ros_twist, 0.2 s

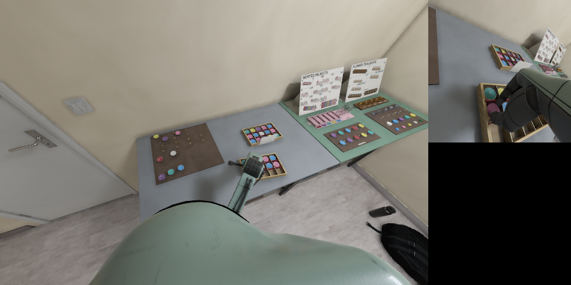R 406 -348 891, 1 -2 -100, 68 -73 2, 6, tips 20 38 148, 21 75 150, 8 52 90, -13 49 80. Base. Head -20 52. Camera 100 -26 1635, 58 -21 -79, -34 -94 0

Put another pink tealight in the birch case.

twist: {linear: {x: 0.003, y: 0.010, z: 0.045}, angular: {x: 0.00, y: 0.00, z: 0.02}}
gripper: {position: 0.012}
thumb: {thumb_x: 0.001, thumb_y: -0.006, thumb_z: 0.004}
index: {index_x: 0.000, index_y: 0.000, index_z: 0.000}
middle: {middle_x: 0.000, middle_y: 0.000, middle_z: 0.000}
ring: {ring_x: 0.000, ring_y: 0.000, ring_z: 0.000}
cmd_vel: {linear: {x: 0.000, y: 0.000}, angular: {z: 0.00}}
head: {pan: 0.00, tilt: 0.00}
